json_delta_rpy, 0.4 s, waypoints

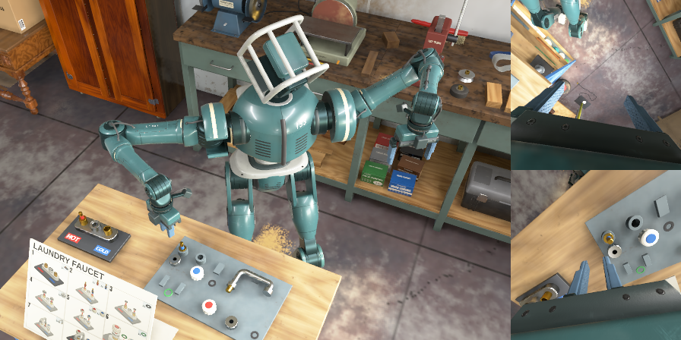R 294 -405 119, -1 -1 -100, 82 57 -1, 26. L 310 354 325, 0 0 -100, 0 100 0, 110. Base. Camera 1277 -284 1384, -68 12 -72, 17 98 -1

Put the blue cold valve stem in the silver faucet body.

{"right": {"position": {"x": 18.1, "y": 37.3, "z": -15.4}, "rotation": {"roll": 0.1, "pitch": -0.1, "yaw": -0.2}}, "base": {"forward": -0.1, "left": -0.1, "turn_left": 0.0}}
